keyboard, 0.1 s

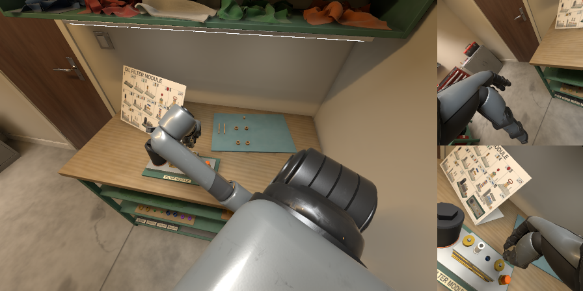R -109 464 434, -1 100 1, 10 -1 99, 4, tips 17 35 123, 24 52 124, 6 58 125, -14 43 57. L -548 370 48, 0 100 0, 74 0 -67, 96, tips 17 13 122, 29 -106 123, 6 -107 125, -18 -107 121. Base. Head -48 48. Camera 624, 0 74 67, 100 0 0

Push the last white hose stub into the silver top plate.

R> a6 f5 s4 x4
